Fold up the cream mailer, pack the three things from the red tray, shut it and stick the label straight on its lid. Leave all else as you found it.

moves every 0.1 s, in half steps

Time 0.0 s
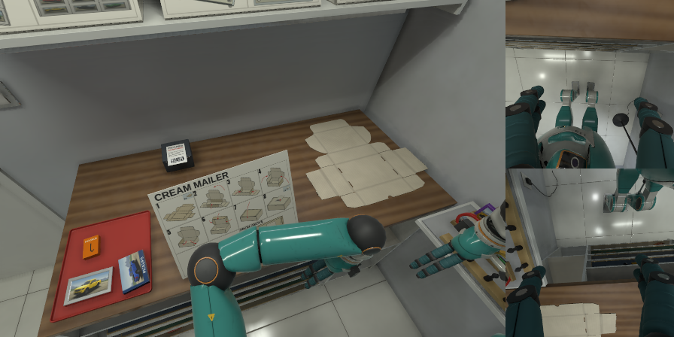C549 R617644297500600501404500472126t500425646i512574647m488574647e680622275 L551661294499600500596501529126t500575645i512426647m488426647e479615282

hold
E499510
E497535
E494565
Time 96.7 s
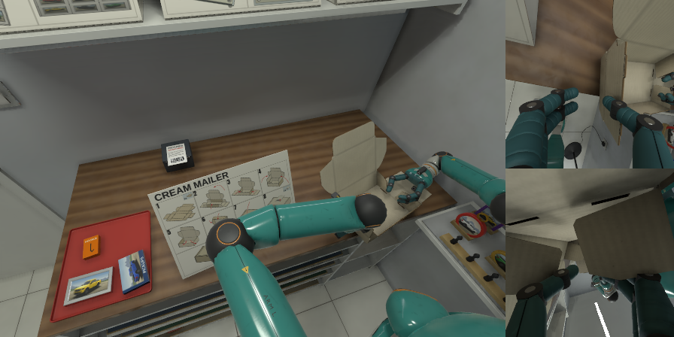C549 R632674366416525451546484413033t500475644i512525646m488525646e674632326 L571661330519592535582466546035t500527646i512476646m488475646e488607292

Rm500502500
Lt500499500
Rt500499500i500501500
R495508497t500499500 L495502497
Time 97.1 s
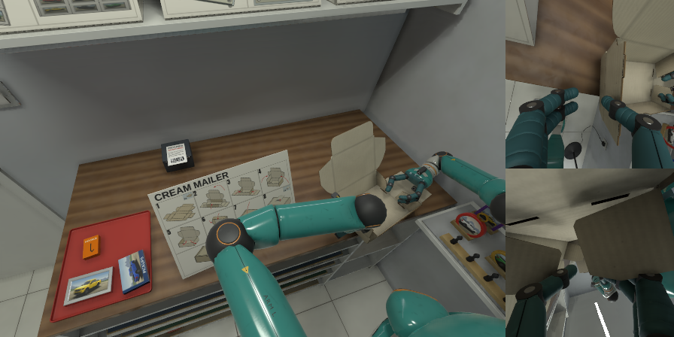C549 R632674366416525451546484413037t500473645i512527646m488526646e674632326 L571661330519592535582466546033t500526646i512476646m488475646e488607292

R486506493 L483504490
R481506490 L474506488
R477506490 L472504489
R475504490 L471504491e475494482
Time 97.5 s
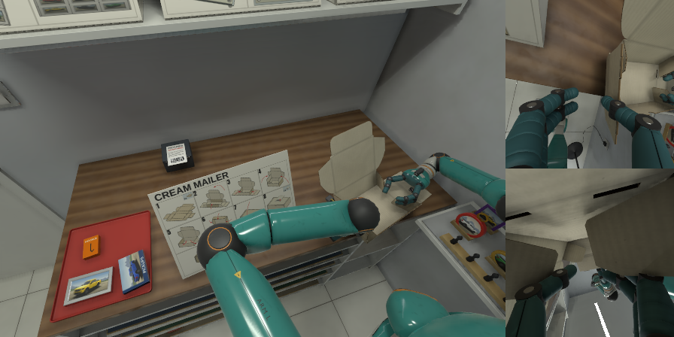C549 R629675364416525451547484413038t500472645i512528646m488527646e677631324 L566661327519592535582466546033t500525646i512476646m488475646e483608289

R473504490 L471504493
R473502490 L471504493
R474502488 L471506491
R475500490 L469504491
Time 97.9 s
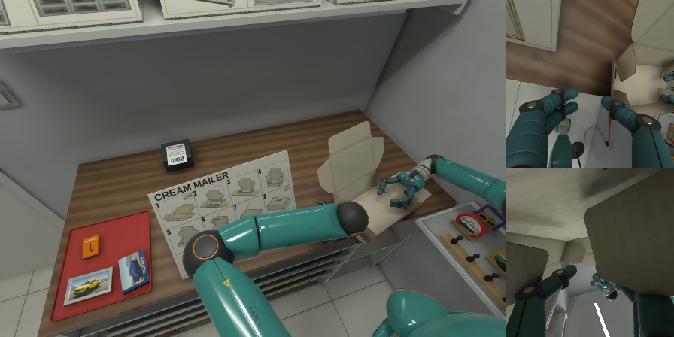C549 R623675362416524451547485413038t500472645i512528646m488527646e680630323 L560662326519592535582466546033t500525646i512476646m488475646e478607285

R475500490 L471504491
R475502490 L469504491
R477502491t500498501i500501501m500502501 L469504491
R482500494 L478502493
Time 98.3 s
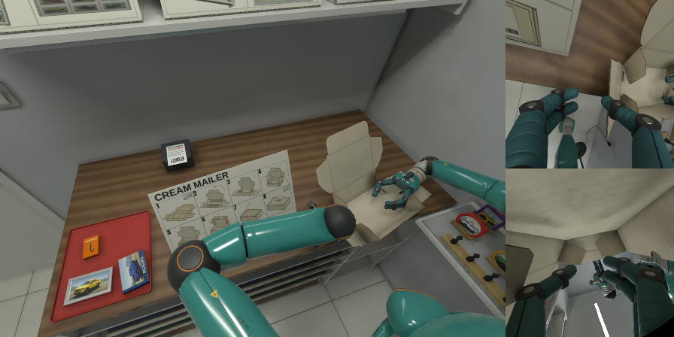C549 R618675360416524451547485413038t500472645i512528646m488527646e681630322 L553663324519592535582466546033t500525646i512476646m488475646e472607280

R491500496t500499500
L498502500
hold
hold
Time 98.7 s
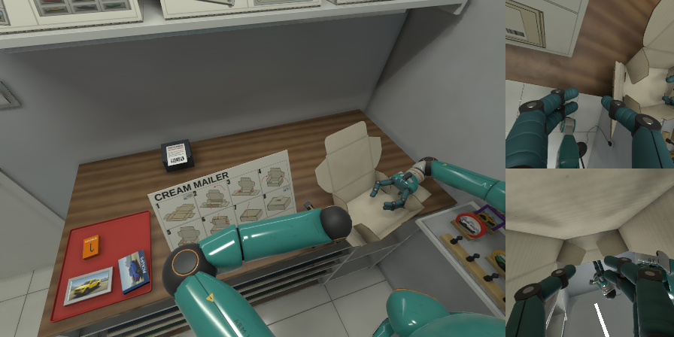C549 R616675360416524451546485413040t500471645i512529647m488528647e682630322 L552663323519592535582466546033t500525646i512476646m488475646e471607279

R500502500
R500498500 L502494500500498500500
R500480500e507482502 L511464503497488497500
R502460501 L524436506495476495500
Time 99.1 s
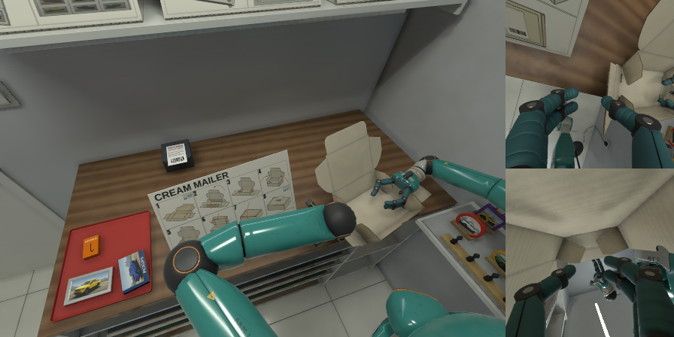C549 R616672360416524451546485413040t500471645i512529647m488528647e682628322 L553657324518592535578465552033t500525646i512476646m488475646e472606280

R502450501 L547452506492462492500
R504454501t500496500i500503500m500504500 L572484508489452488500e570490554
R510470506t500495500i500504500m500505500 L583500510489448488500
R517488510500498502500t500496500m500503500 L583500508491448488500t500501500i500499501
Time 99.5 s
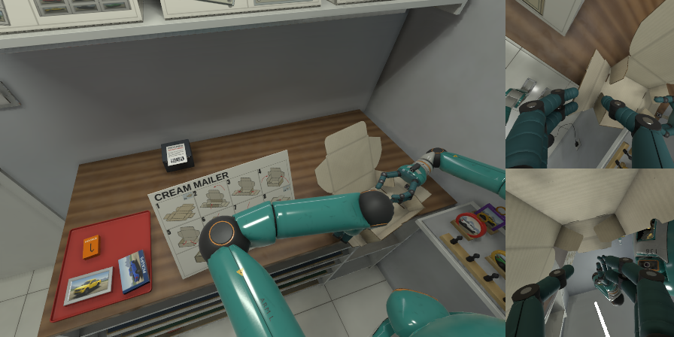C549 R618664361416524451547485413047t500467645i512531647m488532647e685623322 L569653326513593534552465578033t500525646i512476646m488475646e486602290

R521498509t500493500i500507500m500507500 L583502508490448486500
R519498510502498501500t500496500i500504500m500504500 L581502508490446486500i500499500m500499500
R519498510t500491500i500509500m500509500 L580504506489446488500
R519500510502498501500t500497500i500504500m500504500 L582510506489448488500t500501500i500499500
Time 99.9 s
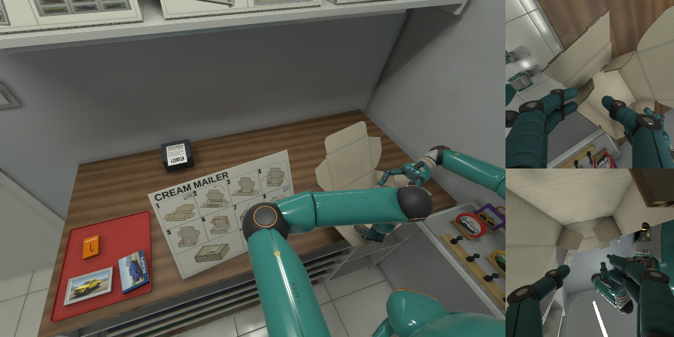C549 R623663363416524451548487413061t500460645i512538647m488538647e684624323 L586654327509595531514468594035t500526646i512475646m488475646e505604299

R521500511t500490500i500510499m500510499 L582516504491448488500
R519500512502500501500t500497500i500504499m500504499 L579522502490446486500
R519498510502500501500t500489500i500511500m500511500 L579524502490446486500
R519498510502498501500t500497500i500504500m500504500 L579524502491448488500m500499500
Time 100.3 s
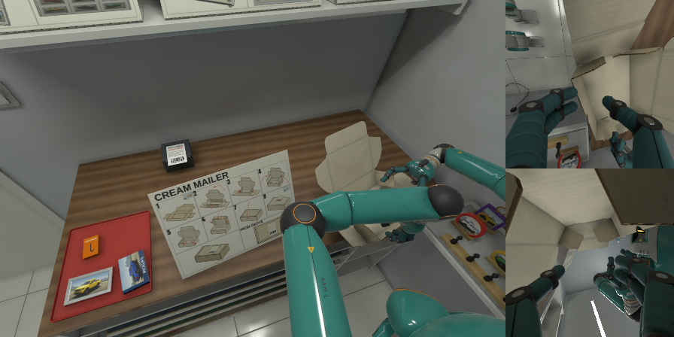C549 R627663365416524451548489413077t500452646i512547647m488547647e682624324 L604659328506596527472476593036t500527646i512474647m488474646e524608302

R519500512502498501500t500489500i500511500m500511500 L574536499491452488500
R519500512t500497500i500503500m500503500 L564544498491456488500
R519500512502498500500t500489500i500510500m500510500 L537532499496472493500
R519498510502498501500t500491500i500509500m500509500
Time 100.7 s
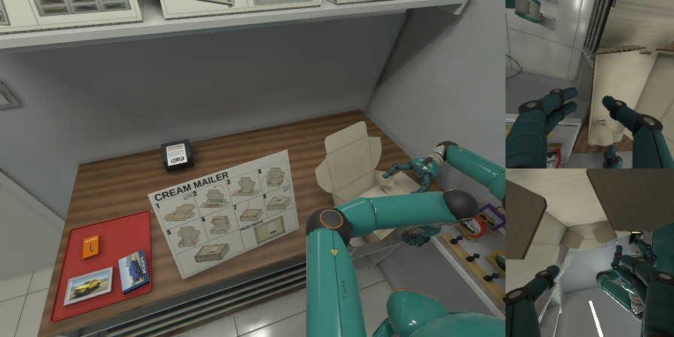C549 R632663368417524450549491414094t500444646i512555647m488555647e677626326 L615666328505597524448482583036t500527646i512474647m488474646e538613301

L500500500
R502500501
hold
hold
hold
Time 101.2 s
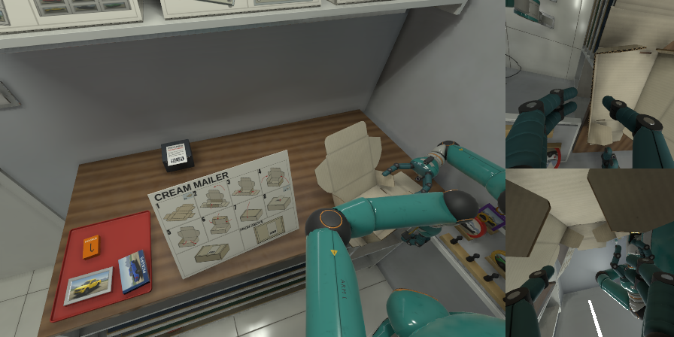C549 R632662368417524450550491414105t500438646i512560647m488560647e675626326 L615665328506597524448482583036t500527646i512474647m488474646e538613301

hold
R498500499
hold
R500498498
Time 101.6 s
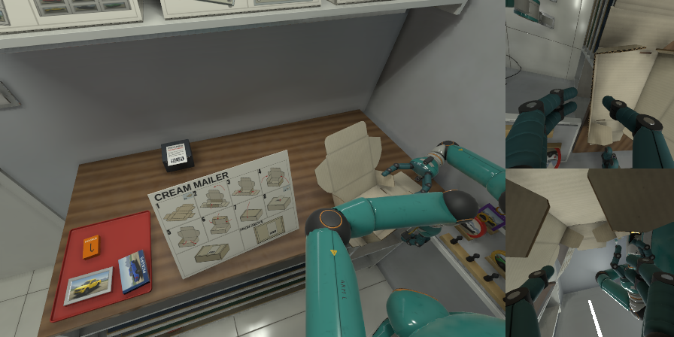C549 R632662368417524450550491414105t500438646i512561647m488561647e676626326 L615665328506597524448482584036t500527646i512474647m488474646e538613301

hold
hold
hold
Rt500495500i500505500m500505500 L499514502
Rt500496500i500504500m500504500 L497530505t500499500i500501500
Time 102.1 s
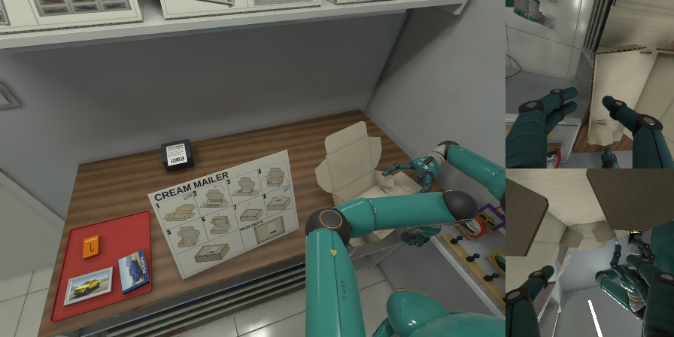C549 R632662368417524450550491414107t500437646i512562647m488562647e676626326 L614666328506597524448482584036t500527646i512474647m488474646e538613301

Rt500492500i500508500m500508500 L496536507t500495499i500503499m500502500
Rt500497500i500503500m500503500 L496534509t500497500i500503500m500503500
Rt500492500i500508500m500508500 L494534510t500494498i500504499m500504499
Rt500494500m500506500 L494532508t500487496i500510498m500510498
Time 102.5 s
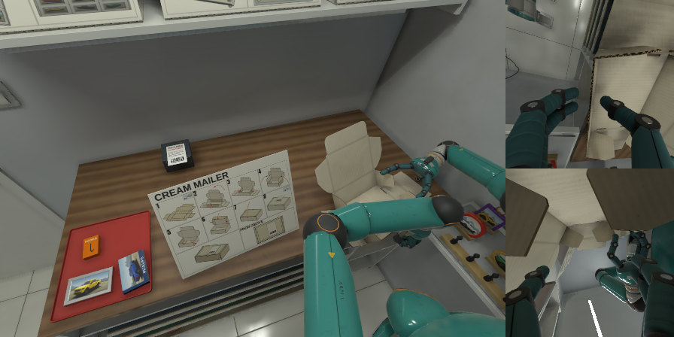C549 R632662368417524450550491414122t500430646i512569647m488569647e676626326 L613674330506597524448482584030t500523645i512477646m488476646e538618300

L497520505t500498500i500502500m500501500
Lt500504502i500498501m500499501
L500500500
Lt500498501i500503501m500503501
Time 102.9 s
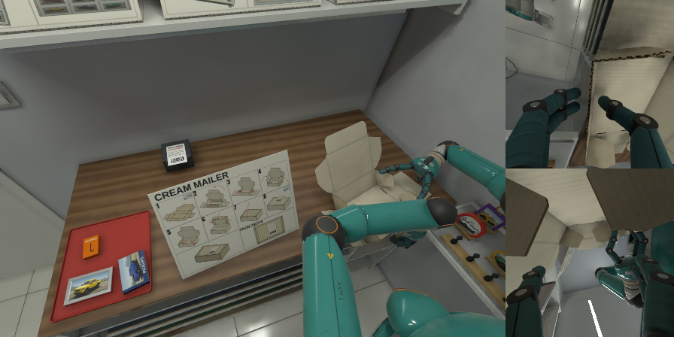C549 R632662368417524450550491414126t500425646i512574647m488574647e676626326 L613677331506597524448482584027t500522645i512479647m488478646e537619300

Lt500495500i500505500
Lt500494500m500505500
Lt500495500i500506500m500506500
Lt500495500i500505500m500505500
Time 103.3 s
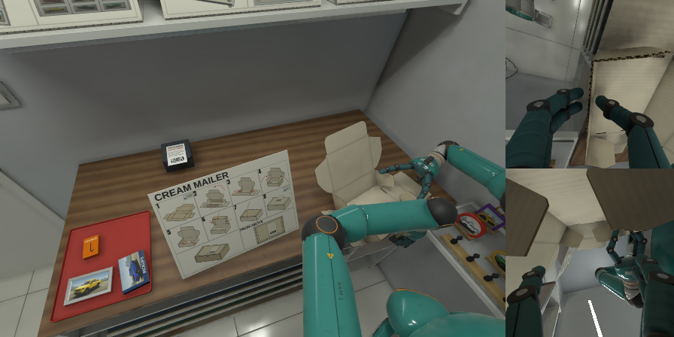C549 R632662368417524450550491414126t500425646i512574647m488574647e676626326 L613677331506597524448482584016t500516646i512484647m488483647e537619300

Lt500495500i500505500m500505500
Lt500495500i500506500m500506500
Lt500495500i500505500m500506500
Lt500495500i500506500m500506500
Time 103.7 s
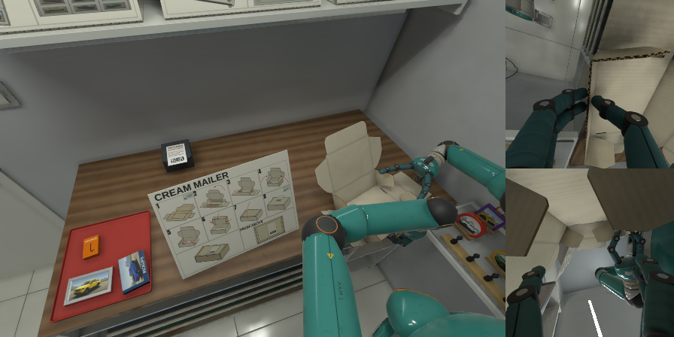C549 R632662368417524450550491414126t500425646i512574647m488574647e676626326 L613677331506597524448482584004t500510646i512490647m488489647e537619300

Lt500495500i500506500m500506500
Lt500494497i500504498m500505498
Lt500483490i500513493m500514493
Lt500472481i500521487m500522487
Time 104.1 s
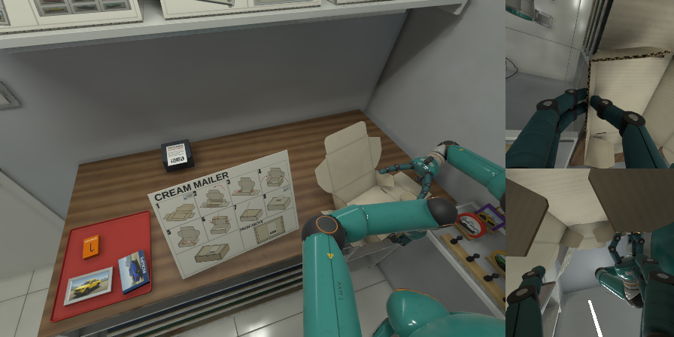C549 R632662368417524450550491414126t500425646i512574647m488574647e676626326 L613677331506597524448482584000t500507645i512493646m488492647e537619300

Lt500470479i500524486m500524486
Lm500524486
Rt500496498i500504498m500504498 L498500499t500471481
R490502494502502500500 L489500497
R479504489502504500500i500504498 L478500493500502500500
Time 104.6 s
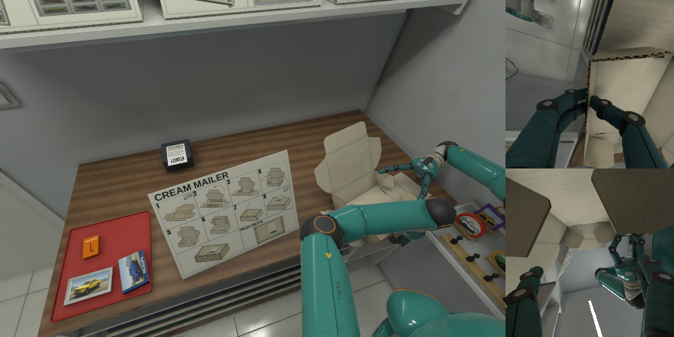C549 R631663367416524451549492413126t500422644i512577645m488577645e678625325 L611677330506597524448482584000t500506644i512494646m488492646e536619300

R474506486500506500500t500494496i500506496m500506496 L473500490500504500500
R472506487500506500500t500498499i500502499m500502499 L472500489
R472504489500506502500t500492495i500508495m500508495 L473500490498502500500
R474506488500506502500t500499499i500501499m500501499 L473500490498504500500
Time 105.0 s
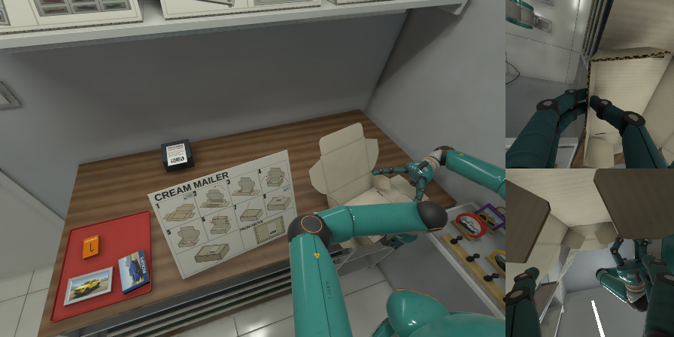C549 R624664364414524454545492411126t500416641i512582642m488582642e684624322 L605677328506597523451483585000t500506644i512494646m488493646e530619301

R474506488502506500500t500492494i500509494m500509494 L473500490500504500500
R474504488502506500500t500493494i500508494m500508494 L473500490500504500500
R485502491t500493495m500507495 L473500490
R495502497 L473500490500502500500
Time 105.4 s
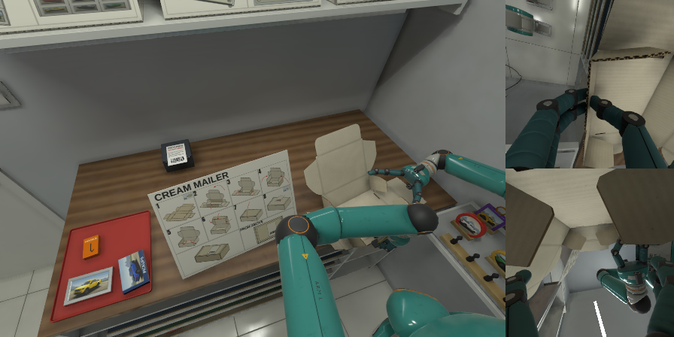C549 R620665362413524457542493410126t500409635i512590636m488590636e688624320 L599677326507597523453483586000t500506644i512494646m488492646e523620301

Ri500501499 L473500490500504500500
L473500490
L472500489500502500500
L477500489500504500500
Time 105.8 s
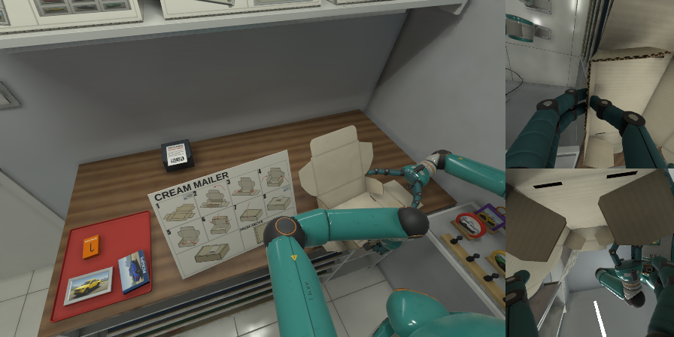C549 R620665362413524457542493410126t500408635i512590636m488590636e688624320 L593677323508597524455482588000t500506644i512494646m488493646e516620300

L484500494
hold
L500500500
hold
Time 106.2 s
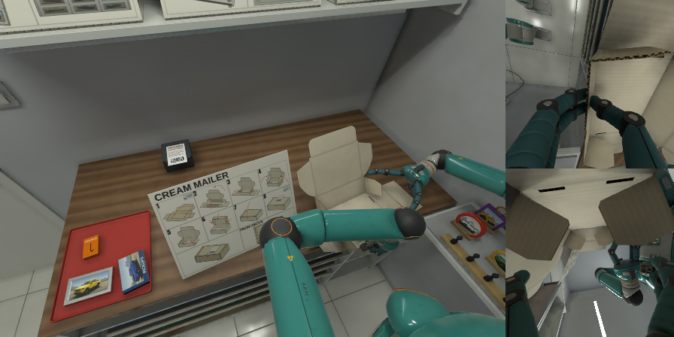C549 R620665362413524457542493410126t500408635i512590636m488590636e688624320 L592677323508597523456482588000t500506644i512494646m488493646e514620300

hold
Lm500525485
R500500502t500502501i500499501m500499501 Lt500485492i500513494m500513494
R501502504t500505503i500497502m500496502 Lt500499500i500501500m500501500
R503506503t500505504i500495504m500494504 Lt500501500i500499500m500499500
R503506505i500495504 Lt500502500i500497500m500497500
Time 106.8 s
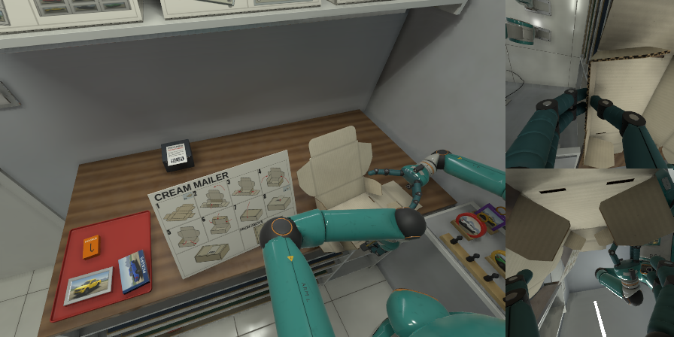C549 R620665363413524457542493410126t500412637i512588638m488587638e687624320 L592677323508597523456482588000t500508645i512492647m488491647e514620300

R503506505t500503503i500495504 Lt500500499i500500499m500500499
R501504506498502500500t500505504i500494504m500496503 Lt500501499i500499499m500499499
R501504506t500506504i500493504m500490506 L500488500t500508500i500493500m500493500
R503506505t500507504i500493504 L500468500t500516500i500487500m500488500
